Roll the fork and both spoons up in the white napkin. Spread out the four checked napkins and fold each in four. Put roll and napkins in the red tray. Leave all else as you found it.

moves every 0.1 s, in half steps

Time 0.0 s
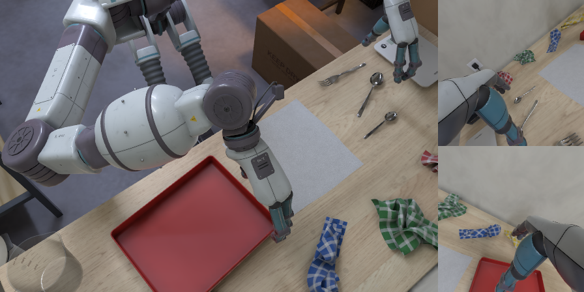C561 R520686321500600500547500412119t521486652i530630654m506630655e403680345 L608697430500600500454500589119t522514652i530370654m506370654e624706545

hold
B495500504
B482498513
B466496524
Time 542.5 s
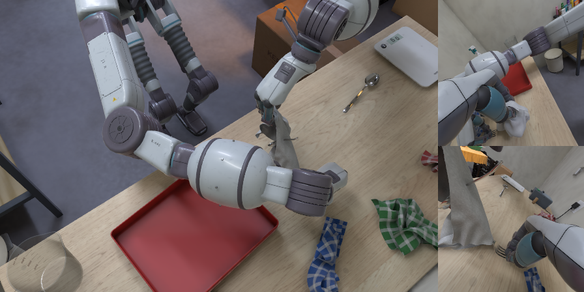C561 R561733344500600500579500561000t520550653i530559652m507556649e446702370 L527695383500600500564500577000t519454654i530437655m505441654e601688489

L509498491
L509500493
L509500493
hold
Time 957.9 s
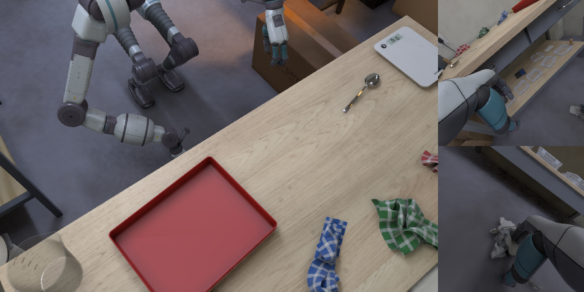C561 R459943462500600500561500421086t521505653i530611655m506611654e337842487 L544764496500600500464500593050t522477653i530407654m506407655e587761610

hold
hold
hold
R500504500
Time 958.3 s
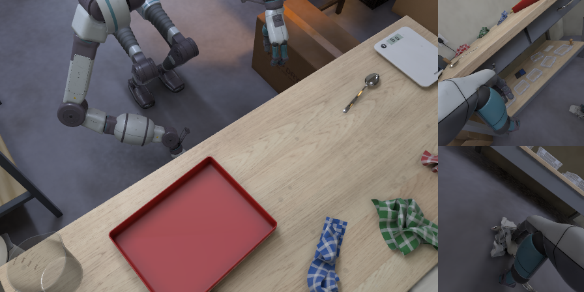C561 R459944462500600500561500421086t521505653i530612655m506611654e337842487 L544764496500600500464500593050t522477653i530407654m506407655e587761610

hold
R500504500
hold
Ri500499500
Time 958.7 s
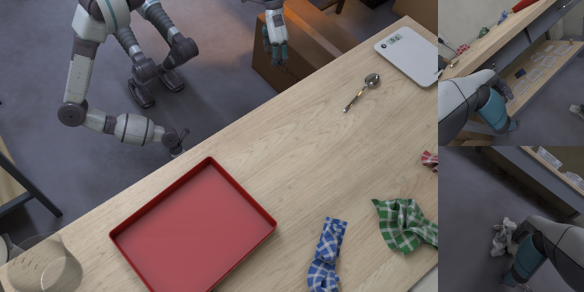C561 R459944462500600500561500421086t521505653i530612655m506611654e337842488 L544764496500600500464500593050t522477653i530407654m506407655e587761610

Rm500501501
hold
hold
hold
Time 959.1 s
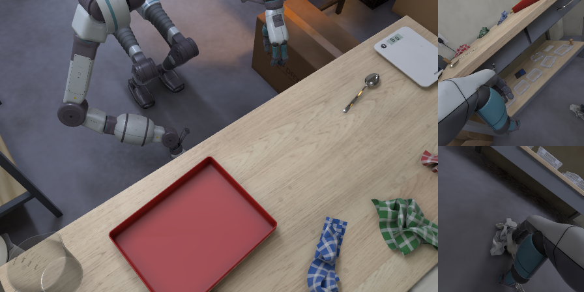C561 R459944462500600500561500421086t521505653i530611654m506611655e337842488 L544764496500600500464500593050t522477653i530407654m506407655e587761610

Rt500502500i500497500m500498500
Rt500505500i500494500m500495499
R500502500t500505500
Rt500505500i500494500m500495500
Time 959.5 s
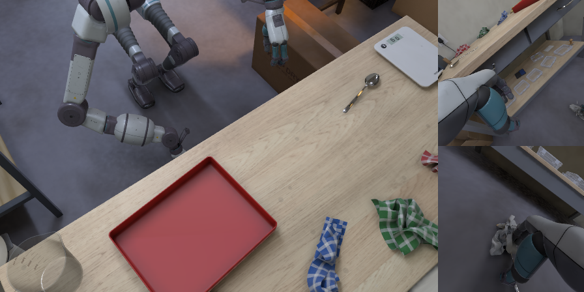C561 R459944462500600500561500421077t522509653i530607654m506607654e337842488 L544764496500600500464500593050t522477653i530407654m506407655e587761610

Rt500504500i500494500m500495500
Rt500504500i500494500m500495500
Rt500504500i500495500m500495500
Rt500504500i500495500m500495500
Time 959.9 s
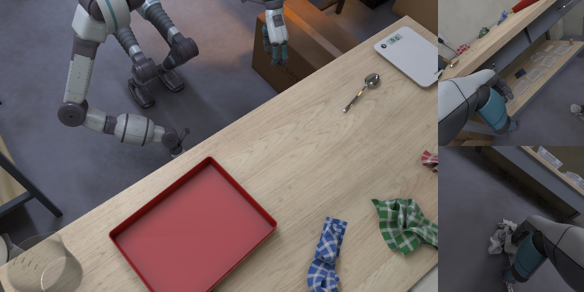C561 R459944462500600500561500421066t522514653i530601654m506600654e337842488 L544764496500600500464500593050t522477653i530407654m506407655e587761610

Rt500504500i500495500m500495500
Rt500504500i500495500m500495500
Rt500504500i500495500m500495500
Rt500504500i500495500m500496500
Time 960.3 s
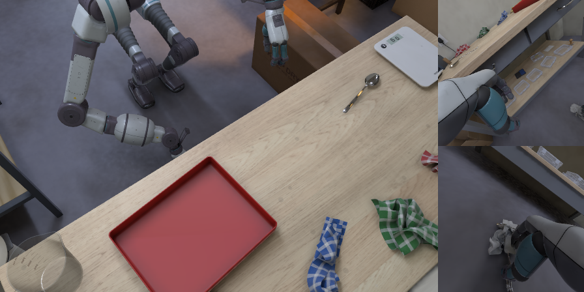C561 R459944462500600500561500421056t522519653i530596654m506594654e338842488 L544764496500600500464500593050t522477653i530407654m506407655e587761610

Rt500504500i500495500m500496500
Rt500504500i500495500m500496500
Rt500504500i500495500m500496500
Rt500504500i500495500m500496500
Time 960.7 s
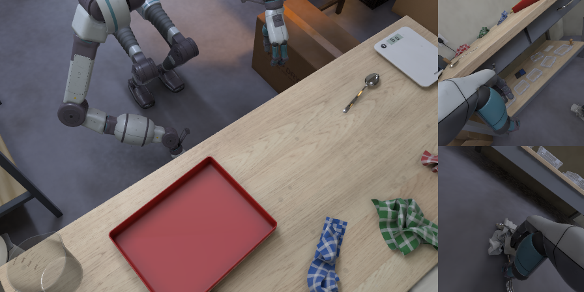C561 R459944462500600500561500421046t522523653i530590655m506589654e338842488 L544764496500600500464500593050t522477653i530407654m506407655e587761610

Rt499504500i500495500m500496500
Rt499504500i500495500m500496500
Rt500504500i500501500m500496500
Rt500505500m500496500
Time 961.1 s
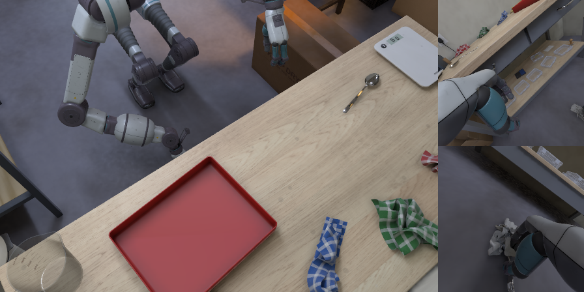C561 R459944462500600500561500421038t522528653i530587655m506584654e338842488 L544764496500600500464500593050t522477653i530407654m506407655e587761610

Rt500505500m500496500
Rt500505500m500496500
Rt500505500m500496500
Rt500505500m500496500
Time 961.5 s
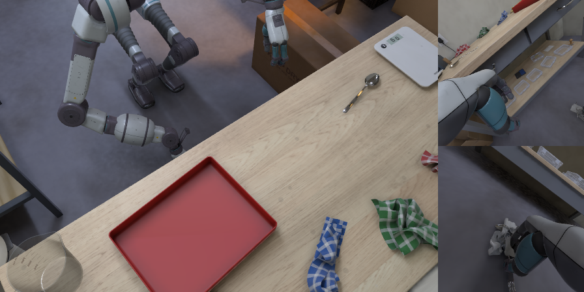C561 R459944462500600500561500421030t522534653i530589655m506579654e338842488 L544764496500600500464500593050t522477653i530407654m506407655e587761610

Rt499504500m500496500
Rt499505500m500496500
Rt499505500m500496500
Rt500505500m500496500
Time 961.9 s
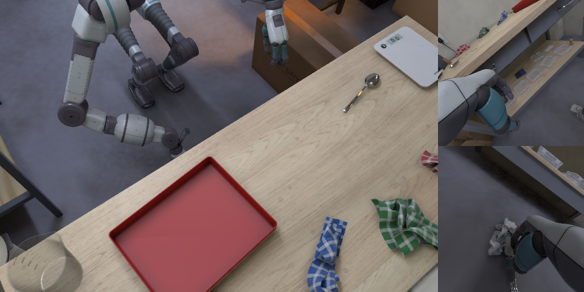C561 R459944462500600500561500421022t521539654i530589655m506574654e338842488 L544764496500600500464500593050t522477653i530407654m506407655e587761610

Rt500502500m500496500
Rt500499500m500495500
Rm500495500
Rm500495500
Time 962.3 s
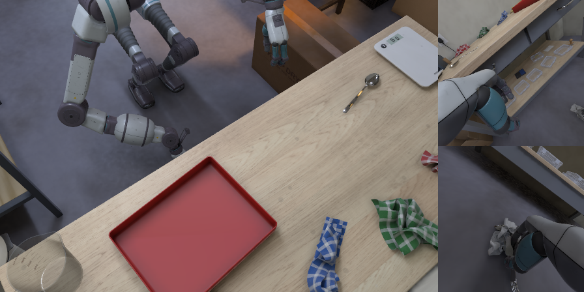C561 R459944462500600500561500421019t521539654i530589655m506568654e338842488 L544764496500600500464500593050t522477653i530407654m506407655e587761610

Rm500495500
Rm500495500
Rm500495500
Rt500503500i500499500m500500499
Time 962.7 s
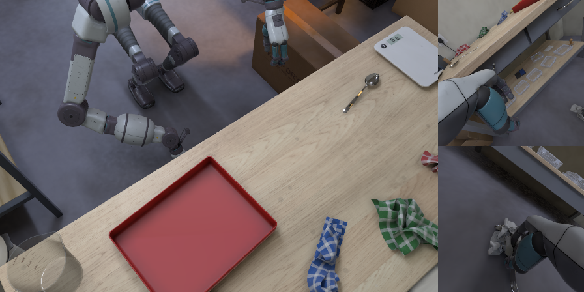C561 R459944462500600500561500421017t521539654i530589655m506563655e338842488 L544764496500600500464500593050t522477653i530407654m506407655e587761610

Rt501512497i500493499m500498498
Rt502523493i500486497m500495497
Rt503531487i500479494m501490495
Rt502521491i500485496m501492497
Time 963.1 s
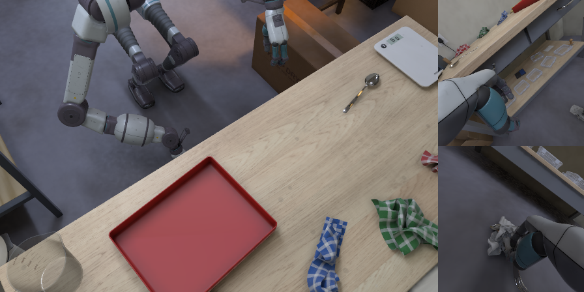C561 R459944462500600500561500421000t525555649i530577652m506561653e338842488 L544764496500600500464500593050t522477653i530407654m506407655e587761610

Rt500512495i500492498m500493497
R500504500t499513495i500492498
R500506500t499515494i500491497m500492496
Rt499515493i500490497m501494497
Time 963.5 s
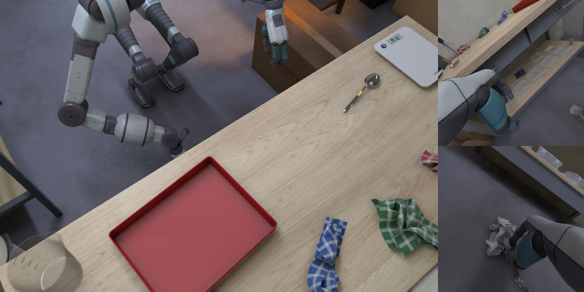C561 R460944462500600500561500421000t525556649i530577652m506558652e338842488 L544764496500600500464500593050t522477653i530407654m506407655e587761610

Rt500516493i500489497m501493497
Rt500517493i500488497
Rt500518492i500488496
Rt500520491i499487495m501493496
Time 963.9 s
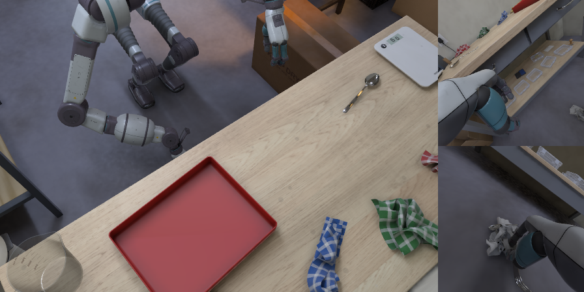C561 R460944462500600500561500421000t525556650i530576653m505557653e338842488 L544764496500600500464500593050t522477653i530407654m506407655e587761610

R500506502t500521490i499486495
Rt500522490
Ri500485495m502493496
hold
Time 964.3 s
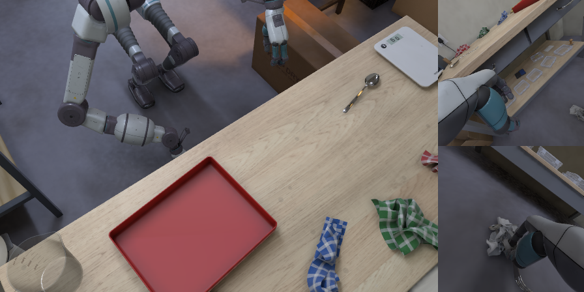C561 R460944462500600500561500421000t525557650i529576653m505558653e338842488 L544764496500600500464500593050t522477653i530407654m506407655e587761610

hold
Rt500522489
R500504500
hold
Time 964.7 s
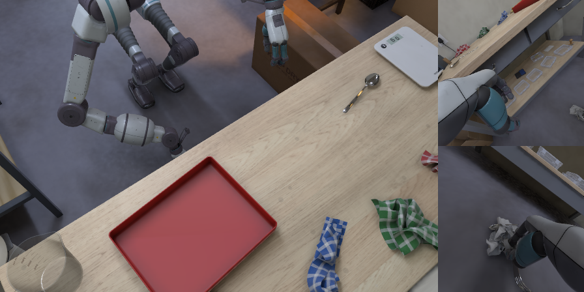C561 R459944462500600500561500421000t526557650i529576653m506558653e337842488 L544764496500600500464500593050t522477653i530407654m506407655e587761610

R500506500
hold
hold
hold
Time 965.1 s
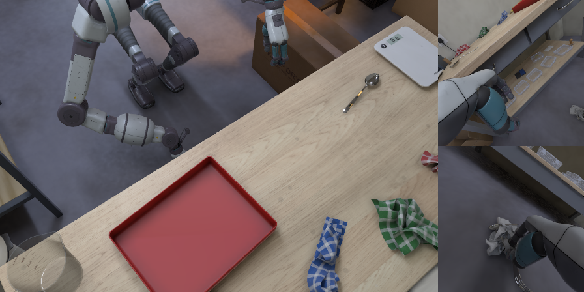C561 R460944462500600500561500421000t526557650i529576653m506558653e337842488 L544764496500600500464500593050t522477653i530407654m506407655e587761610

hold
hold
hold
hold
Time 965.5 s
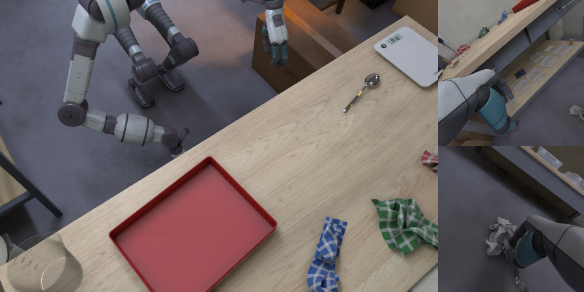C561 R460944462500600500561500421000t526557650i529576653m506558653e337842488 L544764496500600500464500593050t522477653i530407654m506407655e587761610

hold
hold
hold
hold
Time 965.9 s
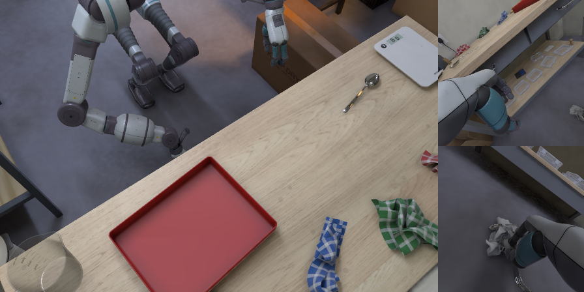C561 R460944462500600500561500421000t526557650i529576653m506558653e338842488 L544764496500600500464500593050t522477653i530407654m506407655e587761610

hold
hold
hold
hold
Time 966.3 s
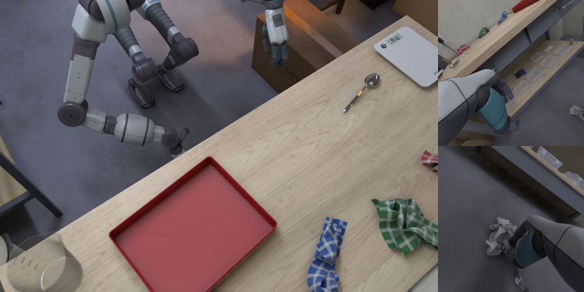C561 R460944462500600500561500421000t526557650i529576653m506558653e338842488 L544764496500600500464500593050t522477653i530407654m506407655e587761610

hold
hold
R500498502
R500490502
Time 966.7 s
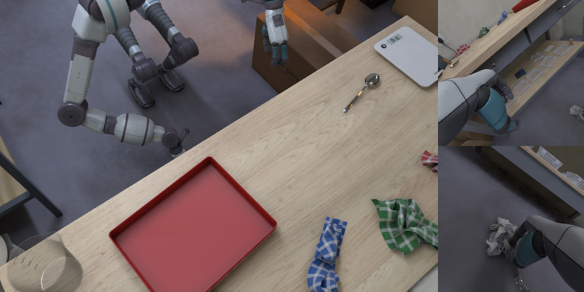C561 R460943463500600500561500421000t526557650i529576653m506558653e337842488 L544764496500600500464500593050t522477653i530407654m506407655e587761610

R500480500t500519491i500486496
R498472498t499513494i500490497m501494497
R500466500
R500462500t498510496i500492498m500496498
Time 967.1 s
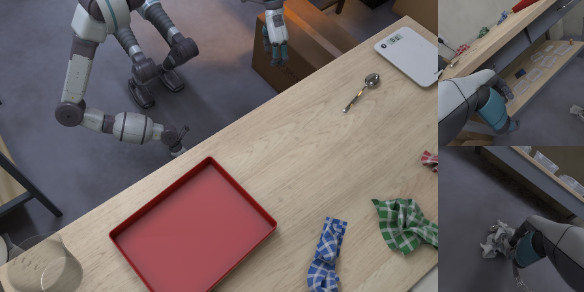C561 R459937463500600500561500421000t526557650i529576653m507558654e335840487 L544764496500600500464500593050t522477653i530407654m506407655e587761610

R500452500t498513495i500490497m500494497e488484483
R500444498t499517493i500488496m500493496e486480479
R502436500t499520491i500486495e486478479
R500432500t500523489i500484494m501492495
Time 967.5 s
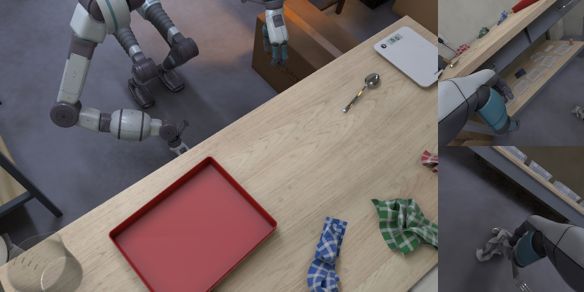C561 R459925463500600500561500421000t526558650i530576653m506556652e333837483 L544764496500600500464500593050t522477653i530407654m506407655e587761610

R500432498
R502438500t500522489
R500448500t499520490i499485494m500494496
R498460500t498516493i499488496m500495497e494486483
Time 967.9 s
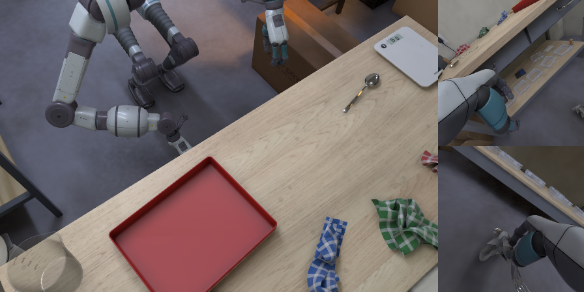C561 R459913463500600500561500421000t526558650i530576653m506556652e330833480 L544764496500600500464500593050t522477653i530407654m506407655e587761610

R500478500t498511495i499491497m500497498
Rt498507497i500493498m500499499
Rt497502499i500496499m500501500
Rt497498501i500499500m500502501
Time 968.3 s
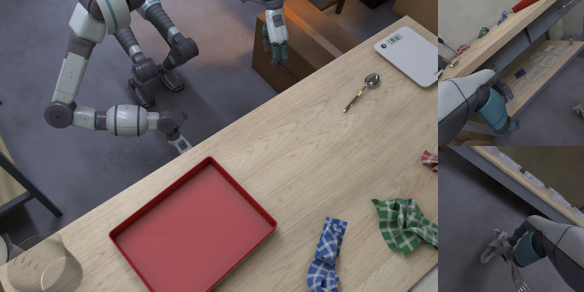C561 R459911462500600500561500421000t525558650i530577654m506557652e330832479 L544764496500600500464500593050t522477653i530407654m506407655e587761610

Rt497497501
Rt498499500
Rt499501499i500498499
Rt499502499i500498499m500499500
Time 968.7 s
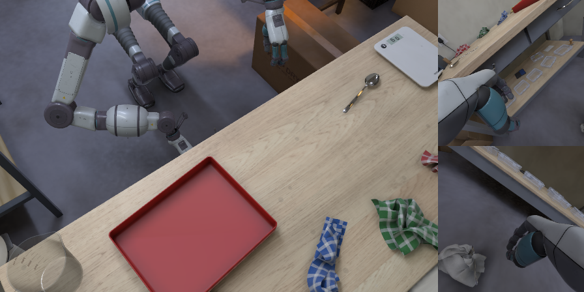C561 R459911462500600500561500421000t524557651i530575653m506558653e330832479 L544764496500600500464500593050t522477653i530407654m506407655e587761610

Rt499503499i500498499
Rt499503499i500498500m500499499
Rt499504498m500503499
Rt499505498i500497499m500502499
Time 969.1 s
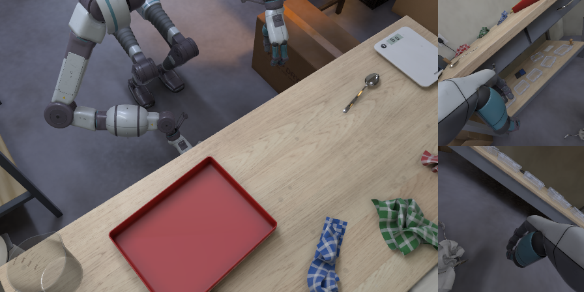C561 R459911462500600500561500421000t524558650i530574653m506559652e330832479 L544764496500600500464500593050t522477653i530407654m506407655e587761610

hold
Rt498497501i500502500m500502501
Rt498489503i500505501m500505502
Rt498493503i500501502
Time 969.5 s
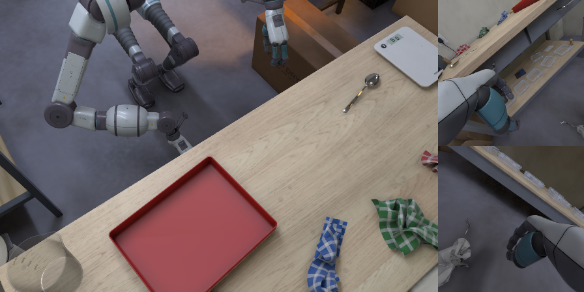C561 R459911462500600500561500421000t523553651i530577654m506562654e330832479 L544764496500600500464500593050t522477653i530407654m506407655e587761610

hold
Ri500497500
Ri500494499
Ri500494500
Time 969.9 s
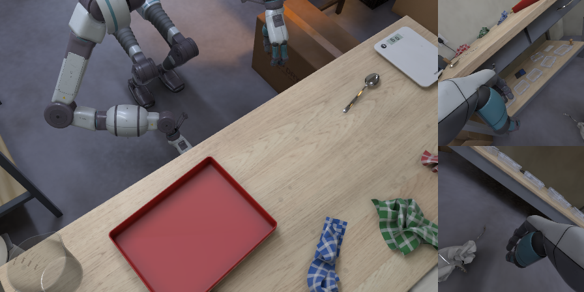C561 R459911462500600500561500421000t522551653i530573654m506564654e330832479 L544764496500600500464500593050t522477653i530407654m506407655e587761610

Rt500501500
Ri500496500
Ri500494500
hold
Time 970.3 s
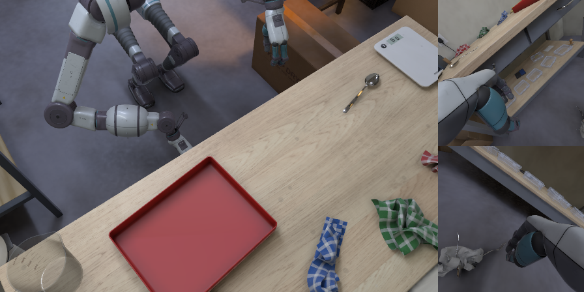C561 R459911462500600500561500421000t522551653i530568655m506564654e330832479 L544764496500600500464500593050t522477653i530407654m506407655e587761610

Rt500508498i499495498m500497499
Rt501517494i499490495m500495498
Rt501509497i500496498m500497499
Rt501502499i500499499m501500500
